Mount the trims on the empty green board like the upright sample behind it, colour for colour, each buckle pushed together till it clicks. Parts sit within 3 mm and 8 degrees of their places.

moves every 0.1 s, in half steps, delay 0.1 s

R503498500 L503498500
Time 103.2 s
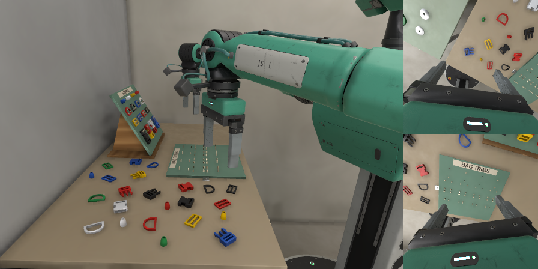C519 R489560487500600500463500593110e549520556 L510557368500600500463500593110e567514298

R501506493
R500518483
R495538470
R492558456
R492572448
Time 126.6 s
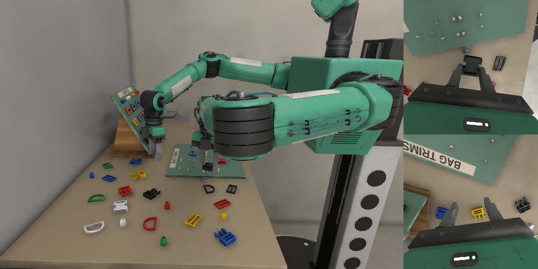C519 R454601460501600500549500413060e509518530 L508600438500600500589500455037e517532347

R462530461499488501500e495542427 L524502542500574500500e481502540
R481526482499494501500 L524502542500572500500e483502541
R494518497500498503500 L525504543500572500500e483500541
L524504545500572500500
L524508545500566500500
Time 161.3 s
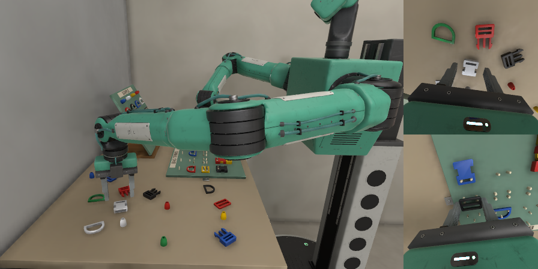C519 R506608517500600500498500400048e543518594 L440609402500600500595500530060e515535351

R501514499 L503524500
R503512500 L503516500
R503510500 L501506499
R501506499 L501500499
hold
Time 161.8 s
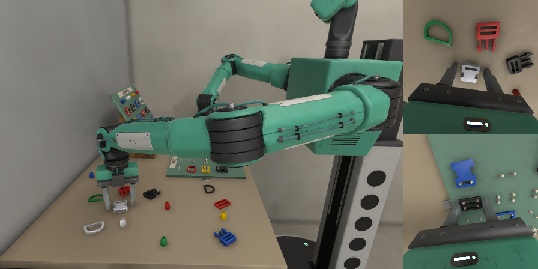C519 R506612517500600500497500400048e542520594 L441615402500600500595500531060e515538351

hold
L503498500500500500460
L503498500500500500460
L503498500500500500460
L501498499500500500463
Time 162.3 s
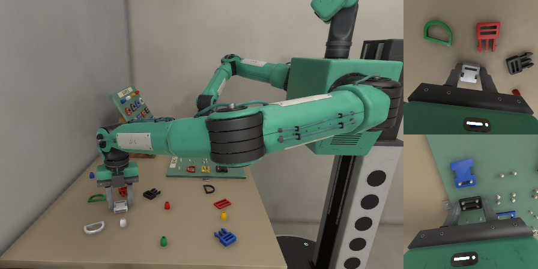C519 R506613517500600500497500400048e542520593 L441615402500600500595500531037e515538351

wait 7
L503498497
hold
hold
hold
R501498501499500501510 L503478500
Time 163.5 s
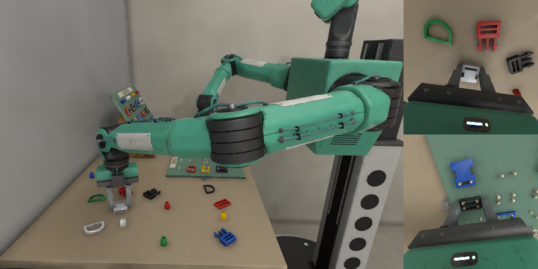C519 R506613517500600500497500400048e542520593 L441615402500600500595500531037e515539351

R501498501499500501509 L507456504
R503498500500500500500 L527438518500496500500
R504496498 L553436537501490499500
R501480499e498486496 L573450551501480499500
R496462499e500486494 L585470559500472500500e505478489
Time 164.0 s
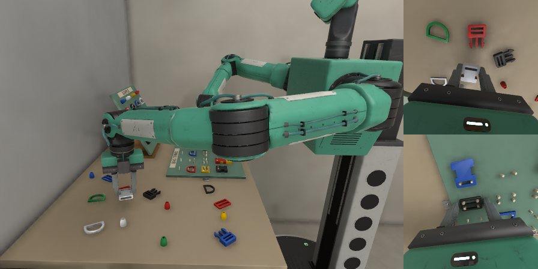C519 R506613517500600500497500400057e542520594 L446604406500600500594500534037e517533348

R473444494e494476489 L589484563500468500500e500484494
R447438489e484470479 L589494566501466499500e496492502
R422450484e468480467 L589500566501466499500
R408470481e458490457 L589500569501466499500
R412486482 L587500571501466499500
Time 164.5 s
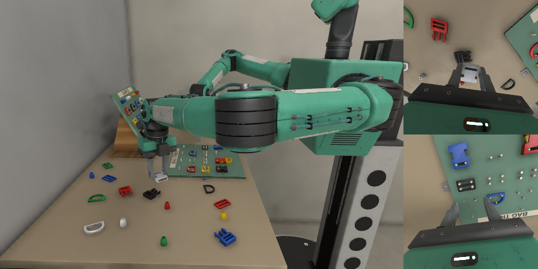C519 R495600515500600500497500400057e540514590 L469600423499600500580501560037e518529346

R422490484 L584500574501466499500
R442492489 L580500579501464499500
R463494492 L576498583500464500500
R484496496 L571498587500466500500
L567498589500466500500e473500571
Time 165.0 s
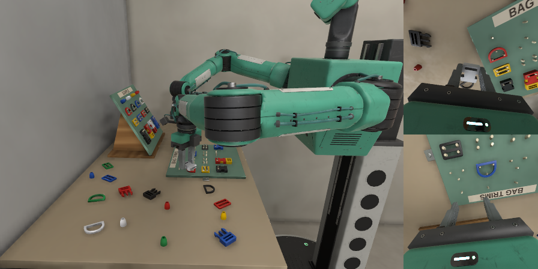C519 R477598511501600500497500400057e531514581 L490600443500600500557500582037e513530355

L562500592501466499500e475500578
R501498499 L556500595501466499500
L552500596500466500500
L549498596500466500500
L552502596501466501500
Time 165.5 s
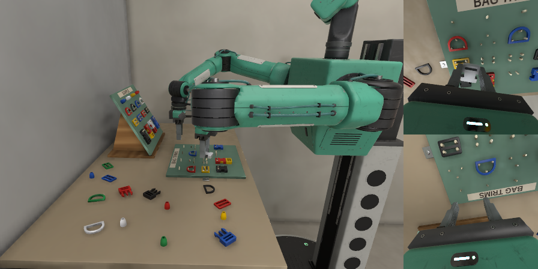C519 R476598511500600500497500400057e531514581 L506600468500600500529500596037e507530378

L550506595501466501500e495508598
L547512589501474501500e501512595
L540516577501484501500e505518582
L527522550501492501500e506520555
L516524526e504516531
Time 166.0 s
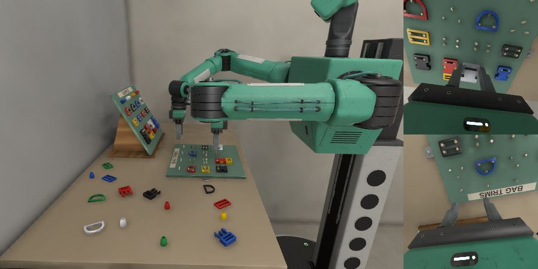C519 R476597511500600500497500400057e531513580 L518603493500600499503501600037e506533403

hold
L503502500501500499500
hold
hold
L501504499
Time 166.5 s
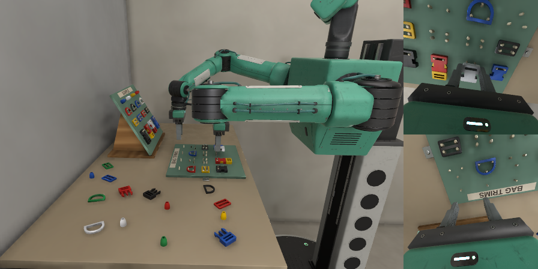C519 R476597511500600500497500400057e531514580 L520606497500600500502500600037e506535407

L503512497500498500500
L503518497
L501522499
L501520499
L501518499
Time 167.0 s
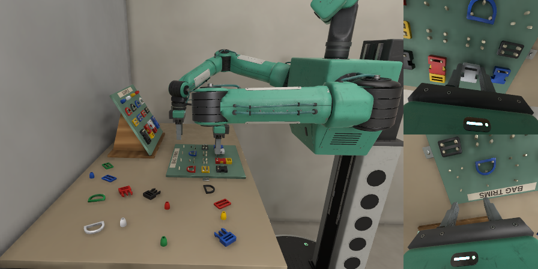C519 R476598511500600500497500400057e531514581 L520610497501600500501500600037e506538407

hold
hold
hold
hold
R501498499500500500514 L503500497501500501510
L503500497500500500508
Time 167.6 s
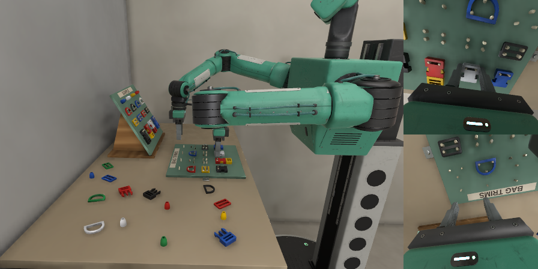C519 R476598511500600500497500400057e531514581 L520612497500600500501500600039e507539407

L501500499500500500500
hold
L501488499
L501468496
L490452479
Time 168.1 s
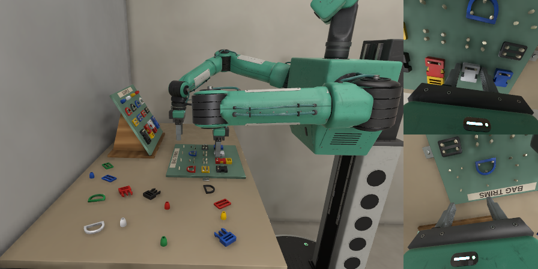C519 R476598511500600500497500400071e531514581 L520611497500600500501500600045e507539407

L473446450
L457454426e494468425
L448470412e496472414
L445484409500500500494
L445492409
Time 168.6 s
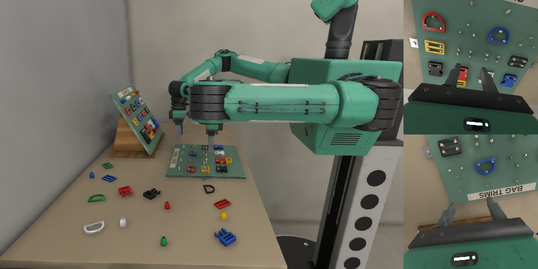C519 R476598511500600500497500400071e531514580 L509600480500600500501500600042e505531392

L447496408
L445498407
R505498489 L444498405
R513498469 L444498405e521498423
R524500443500496500500 L445498407e522496430
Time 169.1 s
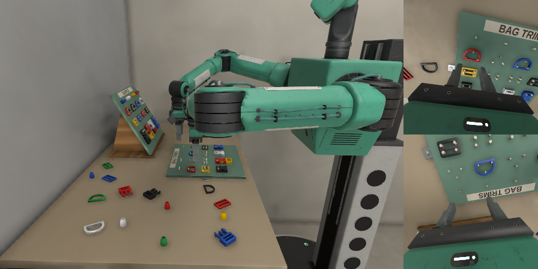C519 R477598509500600500497500400071e530514579 L493600453500600500501500600039e510531364

R532500417500494500500 L447498408e524498434
R537502400500492500500 L444498408e525498439
R540502394500492500500 L444498408e525496444
R541502393500492500500 L444498408
R540500394500492500500e461496422 L444496408
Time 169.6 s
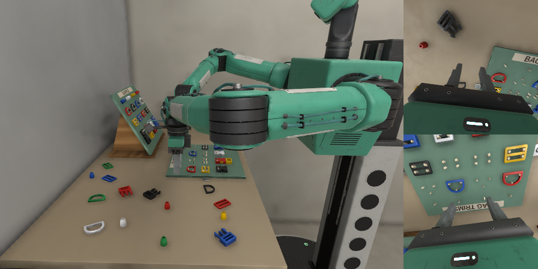C519 R486598483500600500504500400071e520513564 L478600429500600500501500600039e517530347

R541502396500490500500e464494416 L445498409
R540502397500490500500e467502416 L445498409
R540502397499492501500e470508413 L445498409500502500500
R540502397499492501500e474510412 L445498409
R541506399500492500500e478512407 L445502409
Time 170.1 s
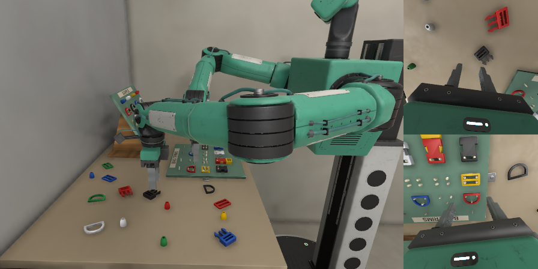C519 R495599458500600500511500401071e513512545 L464600406501600501502499600039e522530338

R541510399500492500500e482514406 L445506412
R537516403499492499500e486520407 L448514418
R533526413499492499500 L454522426
R527532437 L467530444
R516530466499498501500 L482528469
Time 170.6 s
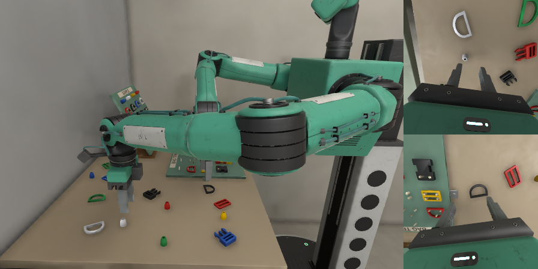C519 R505604432501600501519500402071e509516520 L450605384501600501502499600039e525532333

R507522487 L494520492
hold
R501500501 L501500501
hold
hold
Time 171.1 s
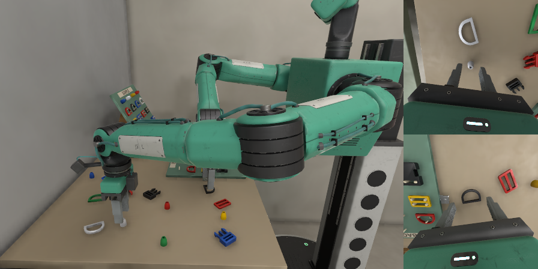C519 R506608429500600500519500402071e508519515 L448609381501600500502500600039e525535334

hold
L503496503
R503498506 L503496506
hold
R502498504
hold
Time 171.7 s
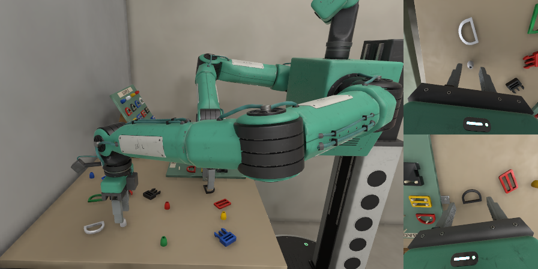C519 R506608429500600500519500402071e508519515 L448609382500600500502500600039e525535334

hold
R501512499
R503526497
R503528497
R503522500
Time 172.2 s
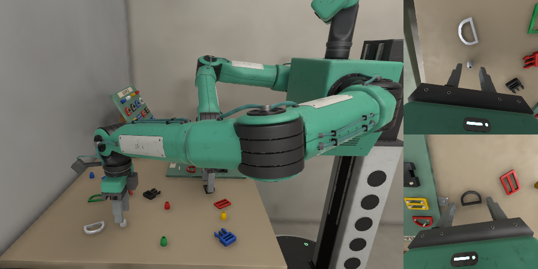C519 R506612429500600500519500402071e508521515 L448609382500600500502500600039e525535334

R501514501
R501508501
hold
hold
R501498501500500500460
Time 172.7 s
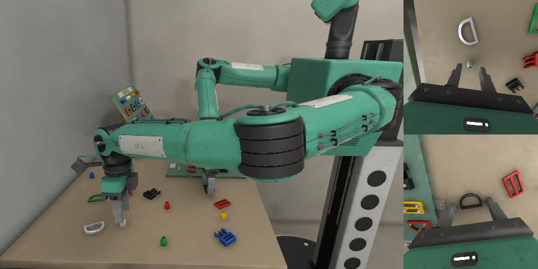C519 R506615428500600500519500402071e508523514 L448609382500600500502500600039e525535334

R501498501500500500460
R503498503500500500460
R503498503499500501490
R501498501499500501490
R501498501500500500490
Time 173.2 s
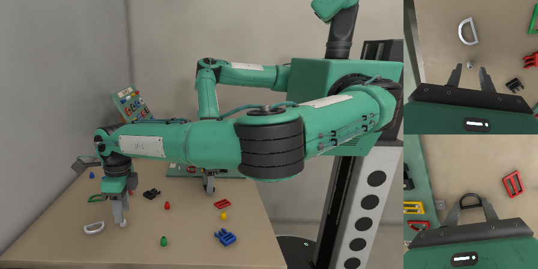C519 R506615428500600500519500402049e508523514 L448609382500600500502500600039e525535334

hold
hold
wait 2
R503480503
R500458506500496500500
R496444521500478500500
